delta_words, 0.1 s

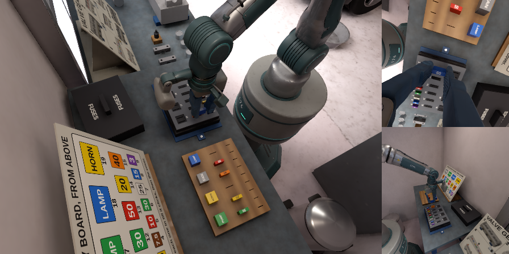R 58 555 357, 1 100 -1, -92 0 -39, 28. Camera 1524, 6 88 48, 100 -7 0

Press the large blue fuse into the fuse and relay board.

R left 13 down 3 away 33 tipaway 1 close 11
